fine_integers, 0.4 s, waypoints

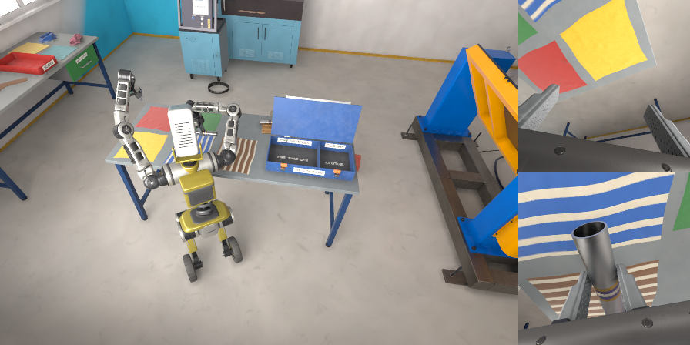R 406 -176 132, -15 -23 -96, 86 -51 -1, 33. L 476 201 423, 33 9 -94, -26 97 0, 110. Base. Camera -1138 159 1386, 61 -31 -73, -43 -90 2
40590,-17565,13169,25971,14774,-3766,3312,47640,20099,42271,-3656,27748,674,11000,0,0,0

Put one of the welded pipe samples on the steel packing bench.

39430,-3727,13211,26206,14215,-3708,2452,47631,20132,42266,-3656,27747,659,11000,-11,-1,0
